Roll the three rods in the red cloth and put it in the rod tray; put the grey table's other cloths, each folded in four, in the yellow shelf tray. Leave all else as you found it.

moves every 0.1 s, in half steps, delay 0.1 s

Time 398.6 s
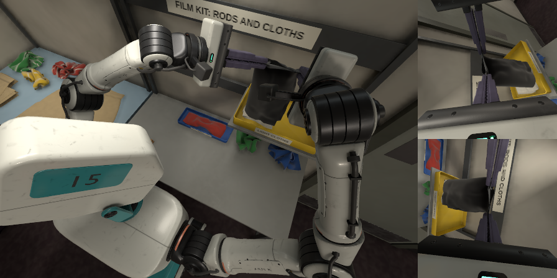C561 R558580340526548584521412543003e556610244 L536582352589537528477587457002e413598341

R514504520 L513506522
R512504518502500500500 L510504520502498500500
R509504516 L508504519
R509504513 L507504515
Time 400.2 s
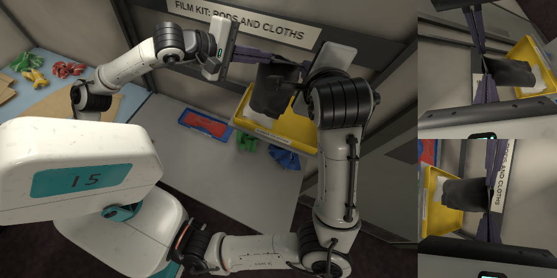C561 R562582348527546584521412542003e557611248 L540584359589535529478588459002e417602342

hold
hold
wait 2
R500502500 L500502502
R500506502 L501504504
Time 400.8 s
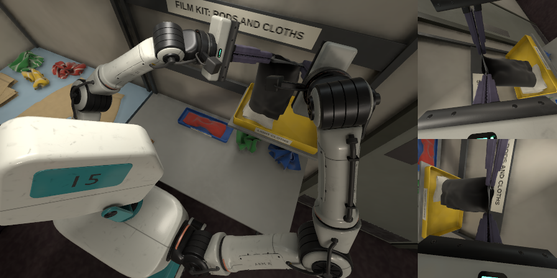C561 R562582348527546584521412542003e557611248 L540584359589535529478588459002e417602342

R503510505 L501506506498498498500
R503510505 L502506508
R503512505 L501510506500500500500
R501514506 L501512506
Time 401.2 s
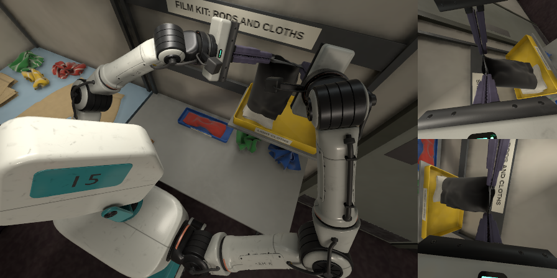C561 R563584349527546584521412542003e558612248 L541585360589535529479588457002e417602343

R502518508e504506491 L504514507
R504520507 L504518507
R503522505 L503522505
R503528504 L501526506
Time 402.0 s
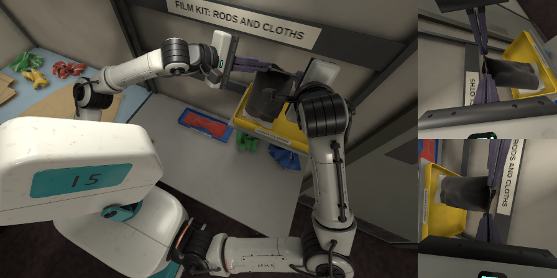C561 R564595352527546585521412542003e561618245 L542595363589535529479588458002e415605348

R514530528495500503500 L514532528495498503500
R517528533495500503500 L515528534495498505500
R519524535496500503500 L518526537497496505500
R520526537496500501500 L518526539497496505500
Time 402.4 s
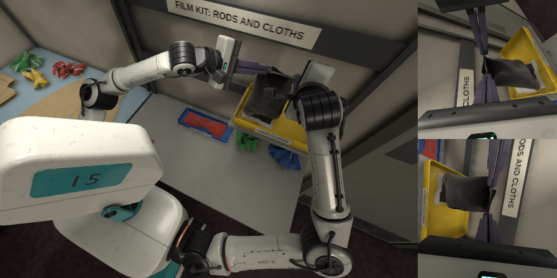C561 R567602358526550583523414545003e562619249 L545602369588538528477586454002e418609350

R518528537496500501500 L518530537497496505500
R517532533496500503500e497500517 L517530533496496503500
R516534529496500503500 L514534532496496503500
R513534526496500501500 L514536528498496502500
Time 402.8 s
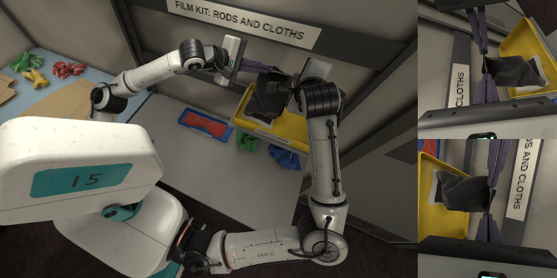C561 R571608366525553581524416548003e561620253 L549609377586542529476584451002e423613349

R513534524496500501500 L511534526498496502500
R513534522496500503500 L511534524497496505500
R512532520496500503500 L510532520497498505500
R510530518 L508530519496498503500
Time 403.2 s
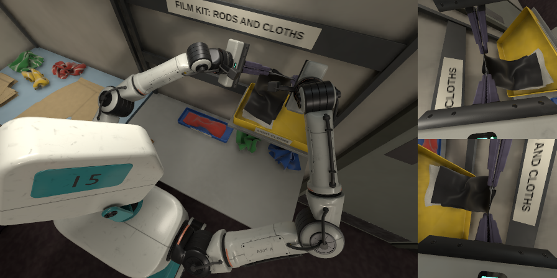C561 R573616371524556579525418551003e562622257 L552616382584544530475582449002e427617349

R507526517496500501500 L506528519498498502500
R507524513 L507526515498496502500
R506520511496500503500 L507522513498496502500
R506518509 L504518511498498502500
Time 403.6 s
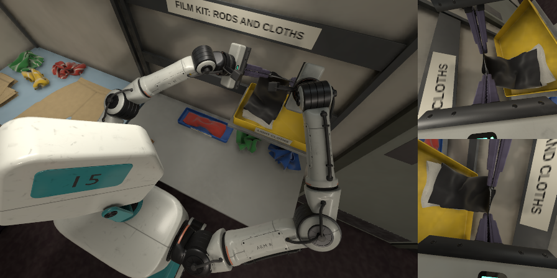C561 R575622375523558578526419553003e562623260 L553623386583547531474581447002e430620349

R504516507498500500500 L502516510498498502500
R503514505 L504514507498498502500
R503510505498500500500 L503510505498498502500
R503510504 L501508506
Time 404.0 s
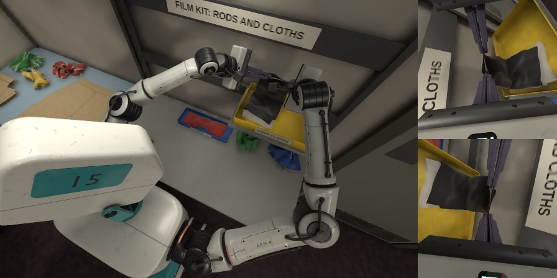C561 R576625377523560577527420554003e562624261 L554626388582548531474580446002e432622349

R501508504 L501508506
R503506504 L501506504498500502500
L500504502
hold
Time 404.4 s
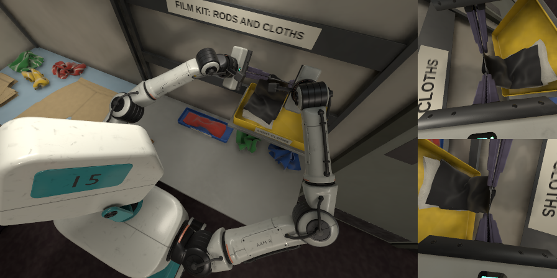C561 R577627378523560577527421554003e562625262 L555628389581550531473579445002e433623348

hold
hold
hold
hold
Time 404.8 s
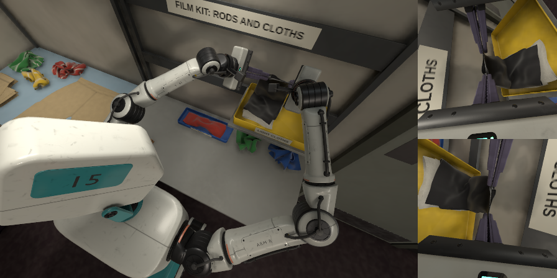C561 R577627378523560577527421554003e562625262 L555628389581550530472579445002e434623348

hold
hold
hold
R499502496498500502500 L498502498
R497504495496500503500 L497504496
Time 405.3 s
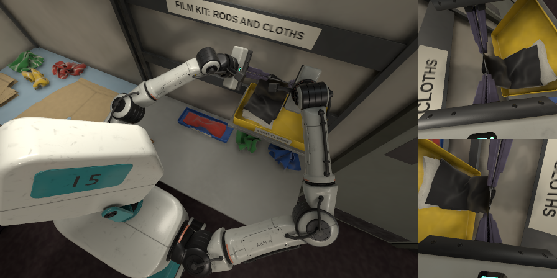C561 R577627378523560577527421554003e562625262 L555628389581550530472579445002e434623348

R497506495496502503500 L497506496
R497508495496502503500e499494494 L497508495498500502500
R494512491496500503500 L495510493497500505500
R491514487495500503500 L494512491495500505500
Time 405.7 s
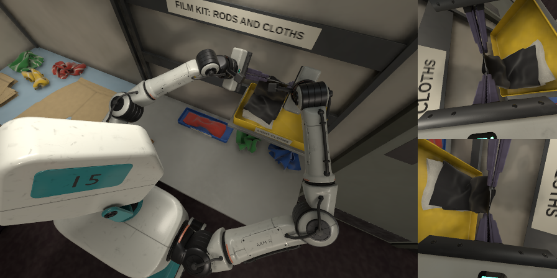C561 R576629377522563575529423556003e562624261 L554629388581550530472578444002e432623349

R491518485493500505500 L492516489495500505500
R491520484493500507500 L489518488493500505500
R488524482493500507500 L489522486493500507500
R486526480493500507500 L489526484492500510500
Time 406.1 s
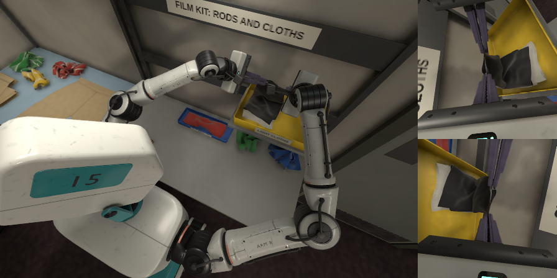C561 R574632374520566572532426559003e563625260 L553632386579554528469575441002e431623350

R485528478492500510500 L488528482492500510500
R485528476490500510500 L486530482492500510500
R485530478490500510500 L486532482492500512500
R486532480492500510500 L487532484492498512500
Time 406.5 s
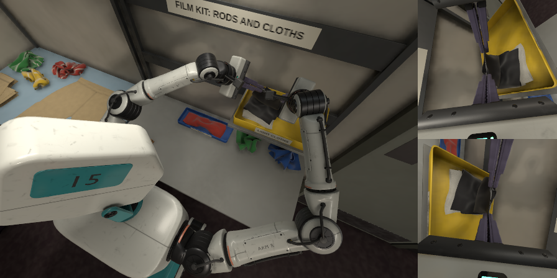C561 R571638370515571568537432563003e564627258 L550638382575561524464569437002e430623351

R489530484492500510500 L489532486492498510500
R489528486492500510500 L490532490492500510500
R490528490491498508500 L491530494492500510500
R492526491493498507500e501502496 L493526493493498507500
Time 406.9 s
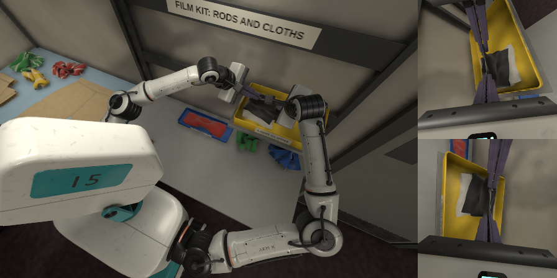C561 R568645366510576564542439567003e565629257 L548645379570568521460562433002e430624352

R496522493495498507500 L495522495495498507500
R497516495495498505500 L495520497495498507500
R500514498495500505500 L498516498
R500510498 L498512500498498502500
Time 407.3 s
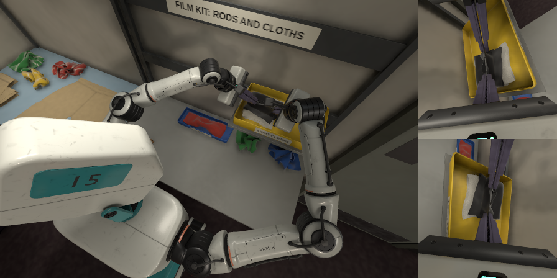C561 R567650364505580560543444570003e565629256 L547650377567572518457557430002e432625351

R500508498498500502500 L496510501498500502500
R500506498 L498508500498500502500
hold
hold
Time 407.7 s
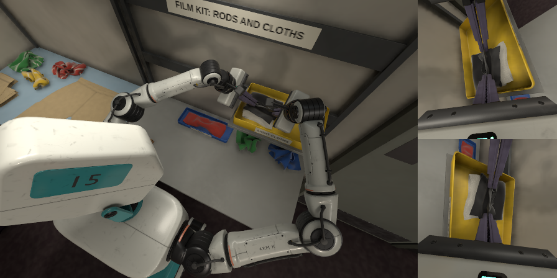C561 R567652364504581559545446571003e566630257 L546652377566573517457555429002e432626351

hold
R502500500498500500510 L498500500498500502510
R504498499496500501500 L498500500498500502511
R504498497 L500500500498500502500
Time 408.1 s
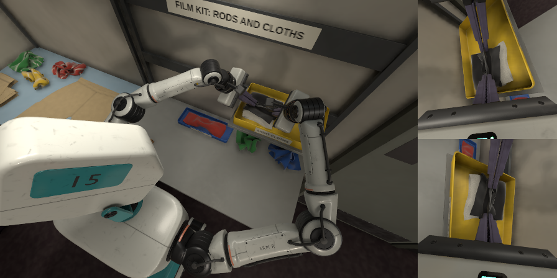C561 R567653364504581558545446572004e566630257 L546653377565574516456554428002e432626351

R500498498498498502508 L500498498498500502512
R500500500496498503500
R500500500 L499500496498500502500
R497502496495500503500 L497500495
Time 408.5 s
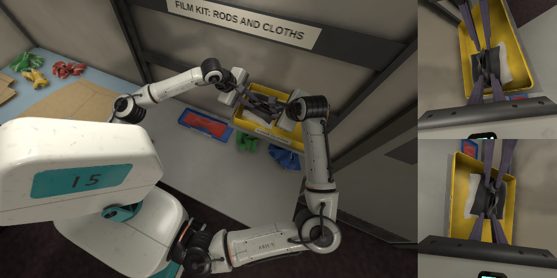C561 R567652364502582557545449573020e565629258 L546652377564575516455553428020e434626350

R496500493491500504500 L498500490496500503500
R494500491489500506500 L495500487
R489500488489500506500 L495502485496500503500
R491502484489500506500 L493500485496500503500
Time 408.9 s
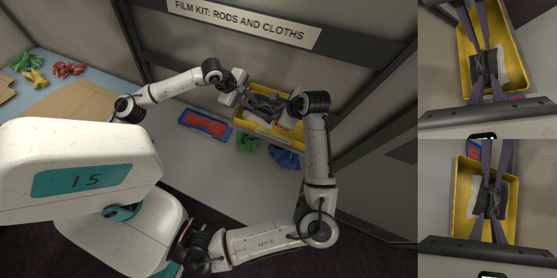C561 R566652362499586551547456576020e564628261 L545653375563577514455551427020e434626349

R491500485491500506500 L495500483494500501500
R491500487491500506500 L495500485496500501500
R491500487491500504500 L495500487496500503500
R491500485493500504500 L495498487
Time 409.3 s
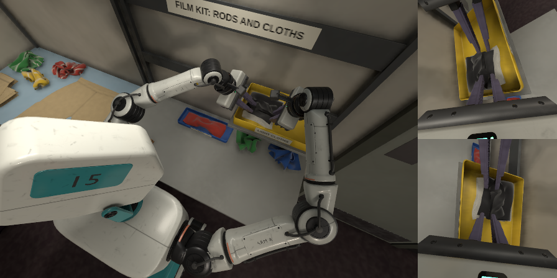C561 R564652359495589544548463579020e563627263 L544653371561578512454548425020e433625350

R491498487493500505500 L495500485498500500500
R493498487491500506500 L493500487498500500500
R494498491493500504500 L494498489496500503500
R495490493498498500500 L495490487498498502500
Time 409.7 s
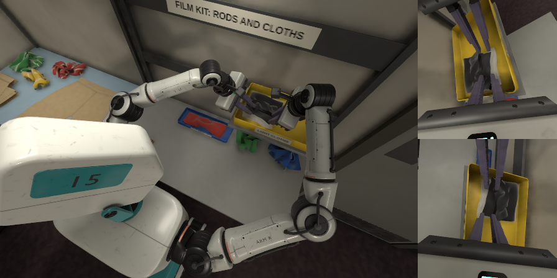C561 R562652356492592539550470581020e562626264 L543652369561579511454546424020e432624351

R496480493503496495500 L497480486504496499500e491478494
R496472493507496493500 L496472489505494497500
R496466493507496493500e497486484 L494466491504494497500
R498466492507496495500e497486484 L492466491504496497500
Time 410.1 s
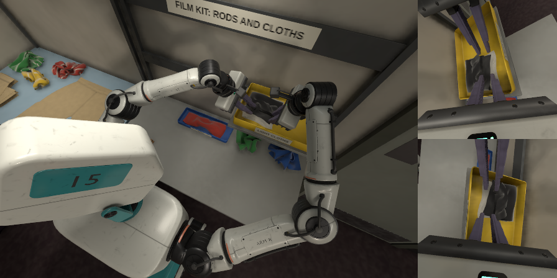C561 R561647355494591541546466582020e562625263 L542648366561578514457548423020e430620349

R498470492509496494500 L490468492505496497500
R498472492509496492500 L487470495505496497500
R500470492509498492500 L485472495505496497500
R502470489509498492500 L483472495505496497500
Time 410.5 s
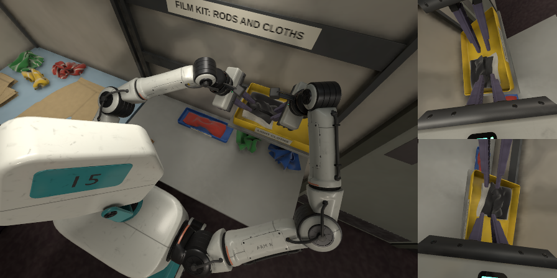C561 R561641353497588547542459581020e562623259 L539641364562576519460552424020e427616349

R502472489507498493500 L481472498
R501484494 L487482496502498500500
R500494498
R500500500
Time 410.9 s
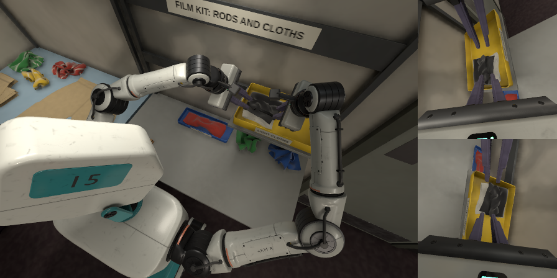C561 R561636351500586550539454579020e562622257 L536636363563575523463554425020e424613349

hold
R501502504500500500495 L503502504500502500496
R507506523502498502500 L515506522504502497500
R515510544502498502491 L526510540507502493491
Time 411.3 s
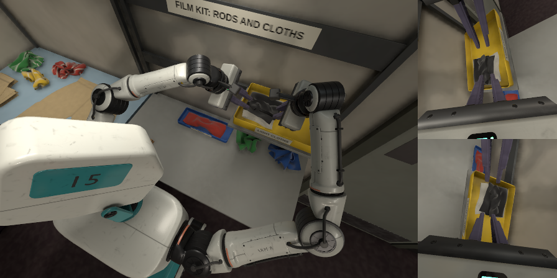C561 R561636352500586550539454579020e562622257 L537636364563574522462555425020e424613349

R521514553 L532514547508504490500
R518514551502500500497e489496535 L531514545508504490488
R518514547e488496531 L528512539508504490500
R516514542502500502500 L528514537509504492500
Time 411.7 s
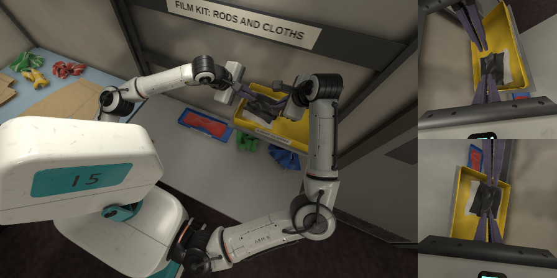C561 R565639363499586551539453579006e560622265 L543639374568569525464561429005e427617350

R516516542 L526516538509502492500
R516516542500500502494 L527518535507502493495
R516516538498500502500 L527516531507502493500
R515518534 L524518530507502493500
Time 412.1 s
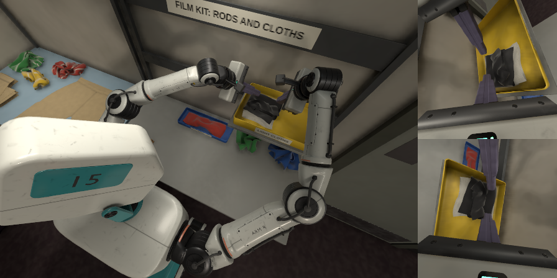C561 R569642372497586551540454579000e557622273 L549643382573563527466567434000e429622351

R514520530498500502500 L519520525509502494500
R511520524498500502500 L516520519507502495500
R505528517496500501500 L513522512
R502534512494500501500 L507526507
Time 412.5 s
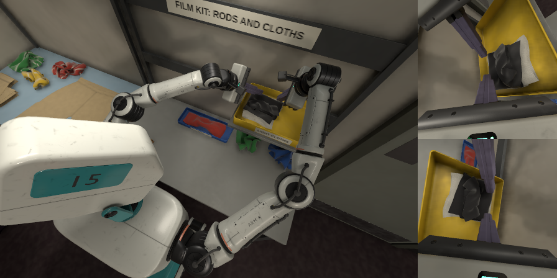C561 R572647378495587549540456580000e554623281 L554647387576559529468571438000e431627352

R502534510495500503500 L505524503
R501530506495500503500 L503520504498498500500
R498520498495500503500 L498512498495498503500
R494508489495500503500 L494506489493498505500
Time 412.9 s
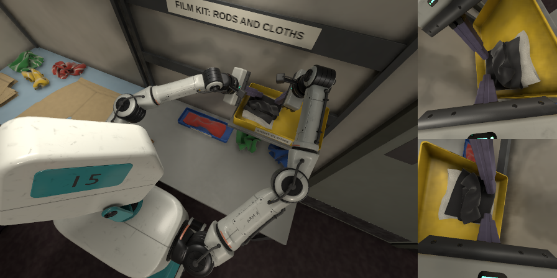C561 R572654380493589545541461583000e553626285 L554652388575559529468571437000e432629353

R490502482494500501500 L490504482493498505500
R487502476494500501500 L487502478493498507500
R484502473495500503500e511492475 L485502476493498507500
R484502473495500503500e511496475 L487502474491498506500
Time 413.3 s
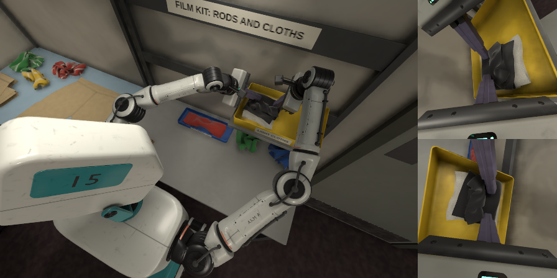C561 R569655376492591542541465584000e554626283 L552653384572564527466566433000e432628352

R486502472495500503500e510496480 L485502476491498508500
R485502474495500503500e509500482 L483502477491498508500
R485500474495500503500e509500484 L483502475493498507500
R485502474495500503500 L483504475493498507500
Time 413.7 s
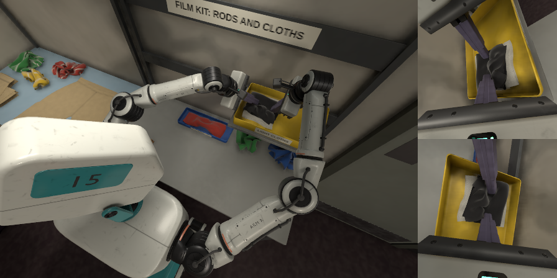C561 R566655370490592538542469585000e556625278 L549653378568570523464559428000e431626352

R484502473495500503500 L483504475492498510500
R484502471495500503500 L482502473492498510500
R484502469495500503500 L484500473493498507500
R483502467 L482500473493498505500
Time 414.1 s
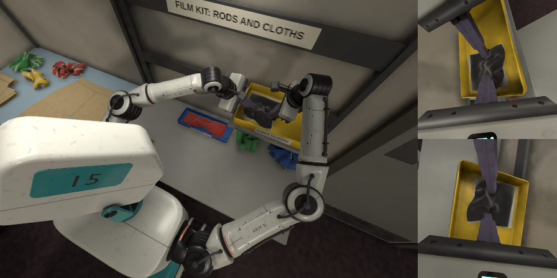C561 R563656364488593535543473586000e559626274 L545654373563575521461553425000e431624351

R483502467496500503500 L482502473493498505500
R483502467496500503500 L485502474495498507500
R484502471 L487500476495498507500
R487498476498498500500 L489498478495500505500
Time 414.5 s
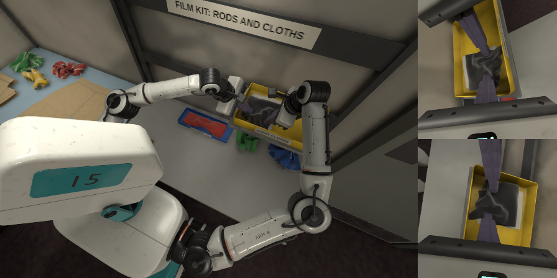C561 R559656356487594533544476587000e562627268 L541654367559579519461548422000e429622351

R493488483502498500500 L491490485
R496478489507500496500e503492475 L492480491500500498500
R498466490511500494500e501488473 L493468493503500495500
R500458492511500494510e500490478 L493462493503502495510
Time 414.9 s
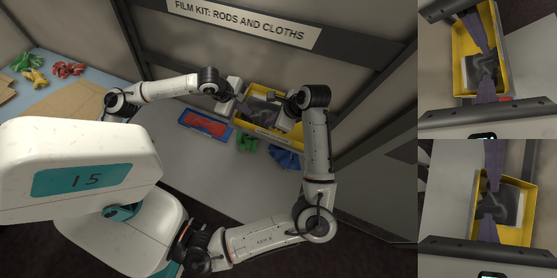C561 R558653353489593536543472586000e563626263 L540651364559579517461547421000e428620351

R503458493511500494508 L493464495504502497508
R505462495511502494513 L495466497505500497513
R507464495511502492500 L493468495505500497500
R509464492513500491519 L491468496505502497520
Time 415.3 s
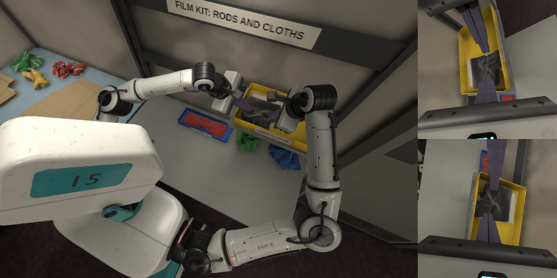C561 R558644351494590544542462583006e563624259 L538643363561577520461551423006e426616350

R509464492513500491500 L489468498505502495500
R511466494511502492500 L491472498
R505478497 L496482499502500498500
L500494498
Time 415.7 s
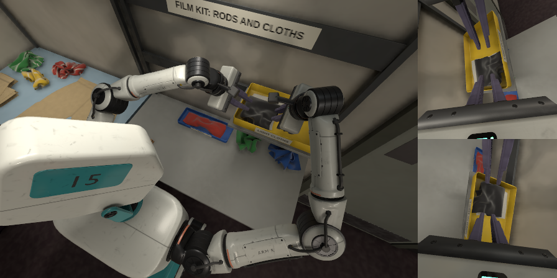C561 R560636350500586552540453579020e563624255 L536636362563574521462554425020e423613350

L500500500
hold
B500500501
B499500507
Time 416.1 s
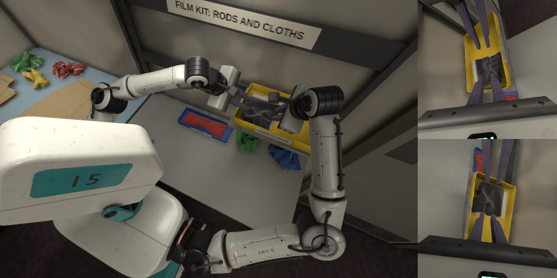C561 R560636350500586551540453579020e563623255 L536636362564574522462554425020e423613350

B497500518
R500500500 B495500531
R498500502 L496500501 B493500544
B491500554
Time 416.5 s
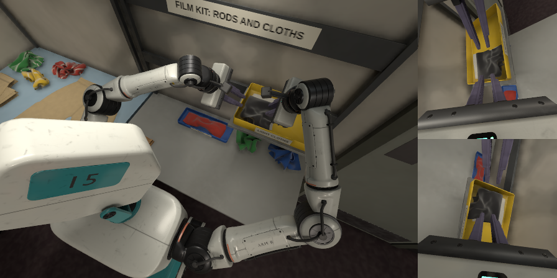C561 R553636357496586551534453581020e563623261 L528636367562574526467554423020e418613348

R496500503 L498500502 B489499563
B488499569
B488499573
L498500500 B488499575
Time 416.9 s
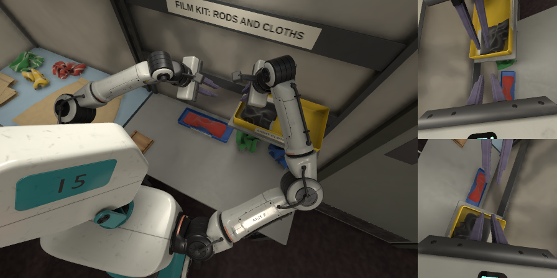C561 R530636374486586549518453587020e559623281 L503636380556574538483554418020e400613339

B488499574
B489499571
R500498500502498500500 B490499565
B491500557
